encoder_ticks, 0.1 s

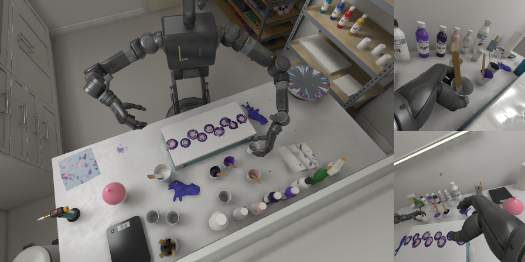R joints 53 68 -20 104 104 -64 45, 489 -269 362, 0 82 -57, 100 0 0, 64, tips 15 7 125, 24 86 126, 7 86 125, -10 40 66, -21 39 59. L joints 64 55 -75 68 137 -34 -8, 602 270 80, -1 -78 -62, -100 1 0, 45, tips 15 -14 124, 21 -75 125, 4 -74 125, -13 -70 122, -28 -71 109. Torso joints 256. Base. Camera 974 -104 1097, -46 7 -89, 15 99 0
2648,2821,1819,3228,3235,1325,2564,64,15,7,125,24,86,126,7,86,125,-10,40,66,-21,39,59,2775,2671,1198,2827,3604,1661,1954,45,15,-14,124,21,-75,125,4,-74,125,-13,-70,122,-28,-71,109,256,0,0,2048

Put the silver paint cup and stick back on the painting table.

2648,2821,1819,3228,3235,1325,2563,64,15,7,125,23,87,126,7,87,125,-10,40,66,-21,40,59,2733,2644,1224,2790,3615,1662,1907,30,15,-22,123,21,-71,125,4,-72,125,-13,-70,122,-28,-71,109,256,0,0,2048
